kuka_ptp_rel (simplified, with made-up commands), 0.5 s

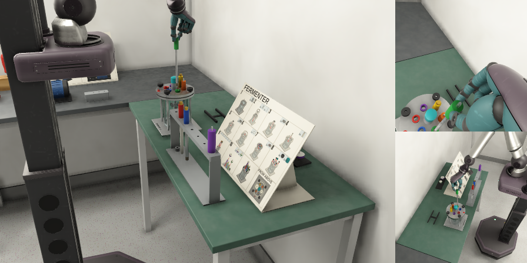R joints 7 34 41 118 18 2 -30, 423 294 401, -17 20 -97, 76 64 0, 5, tips 16 32 124, 16 61 125, 7 45 63, -10 43 56, -22 42 51. Torso joints 977. Base. Camera 75 -1169 711, 26 86 -43, 96 -28 0

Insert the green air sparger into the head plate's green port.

PTP_REL {A1 3.66, A2 5.61, A3 3.28, A4 1.16, A5 -2.23, A6 -5.31, A7 -2.20}
GRIP(0.0)
